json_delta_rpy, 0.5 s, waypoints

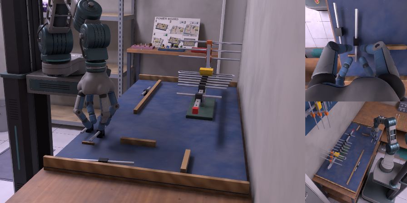R 343 -455 72, 1 -1 -100, 70 -72 1, 37, tips 0 -28 158, 28 0 158, 0 28 158, -28 0 157. Base. Camera 696 -1388 445, -18 94 -29, 98 20 3

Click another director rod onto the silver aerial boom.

{"arm": {"position": {"x": 0.7, "y": 29.6, "z": -3.0}, "rotation": {"roll": 0.5, "pitch": 0.2, "yaw": -0.3}, "thumb": {"thumb_x": 0.0, "thumb_y": -0.2, "thumb_z": 0.2}, "index": {"index_x": 0.6, "index_y": 0.0, "index_z": -0.1}, "middle": {"middle_x": 0.0, "middle_y": 0.1, "middle_z": 0.0}, "ring": {"ring_x": -0.1, "ring_y": 0.0, "ring_z": 0.0}}}
